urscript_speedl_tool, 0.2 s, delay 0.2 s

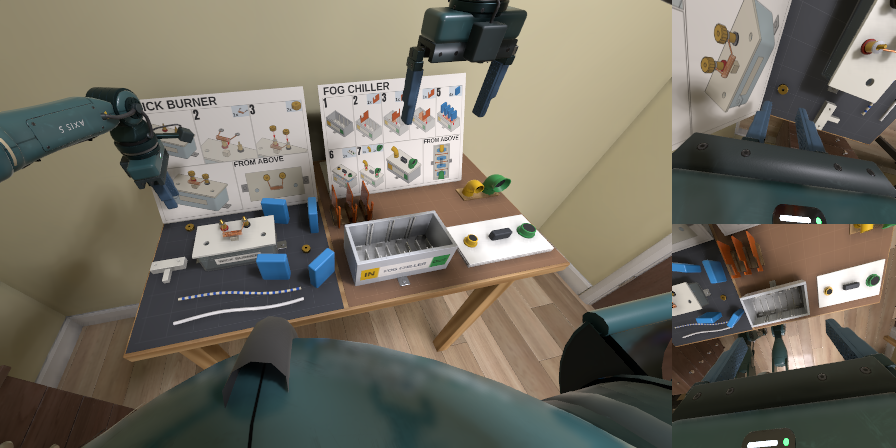R 166 180 395, 0 100 -1, 98 0 21, 110. L -382 410 454, 0 100 -1, 33 -1 -95, 34. Base. Camera 525, 0 74 67, 100 0 0

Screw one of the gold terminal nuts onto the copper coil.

speedl(in_tool([0.000, 0.000, 0.000, 0.00, 0.00, 0.00]), a=5) # right
rq_move(0) # right
speedl(in_tool([-0.003, 0.000, 0.089, 0.01, 0.04, -1.00]), a=5) # left
rq_move(175) # left
set_base([0.000, 0.000, 0.00])
